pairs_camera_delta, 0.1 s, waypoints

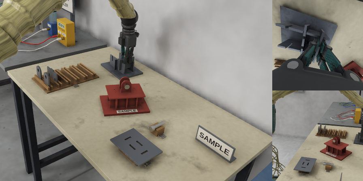R -50 -163 1496, -7 86 51, 58 45 -68, 6. Base. Camera 708, 8 -86 -51

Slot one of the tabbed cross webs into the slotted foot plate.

position x=-1 y=+13 z=+8 grip=-6 | base forward=+0 left=+0 turn_left=+0.0
